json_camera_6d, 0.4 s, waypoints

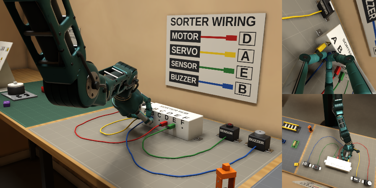R 25 78 994, 57 48 67, 82 -27 -50, 7, tips 0 -16 151, 3 1 145, -14 8 152. Camera 368, 0 -97 -24
{"arm": {"position": [0.025, 0.078, 0.994], "rotation": [0.061, -0.832, 0.551, 0.819, -0.273, -0.504], "gripper": 0.007, "thumb": [0.000, -0.016, 0.151], "index": [0.003, 0.001, 0.145], "middle": [-0.014, 0.008, 0.152]}}

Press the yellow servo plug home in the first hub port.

{"arm": {"position": [0.002, 0.053, 0.967], "rotation": [0.061, -0.833, 0.550, 0.819, -0.273, -0.504], "gripper": 0.044, "thumb": [0.000, -0.033, 0.152], "index": [0.025, 0.015, 0.151], "middle": [-0.030, 0.018, 0.152]}}
